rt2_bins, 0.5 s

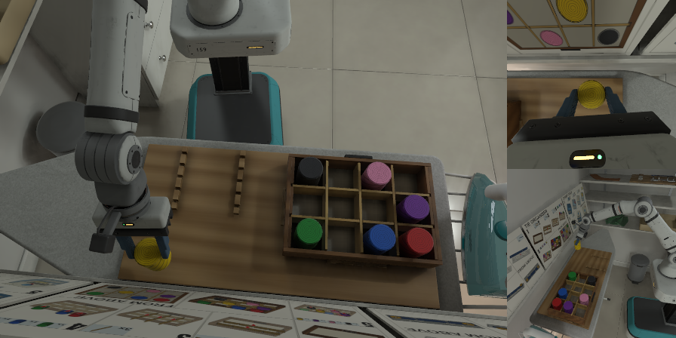R 774 -93 1019, 41 -1 -91, -3 -100 -1, 51. Base. Camera 892 113 1649, -39 -2 -92, 3 100 -3

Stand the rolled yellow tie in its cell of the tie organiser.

0 106 211 148 127 127 148 151 128 128 128
